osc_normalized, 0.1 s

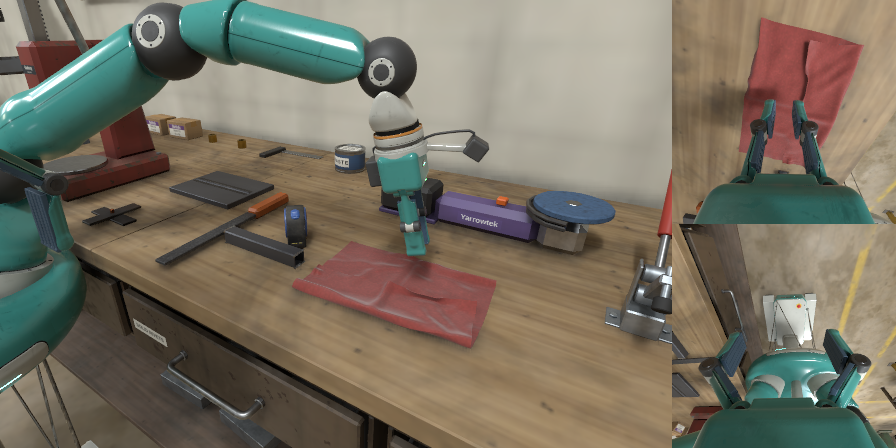R 495 42 205, 0 0 -100, 0 -100 0, 96. L 620 480 77, 22 9 -97, 24 -97 -3, 22. Camera 809 -7 346, -50 75 -43, 83 56 -1

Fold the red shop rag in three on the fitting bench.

[0.000, 0.000, 0.000, 0.000, 0.000, 0.000, -1.00, -0.093, 0.033, 0.025, -0.021, 0.076, -0.068, 0.49]
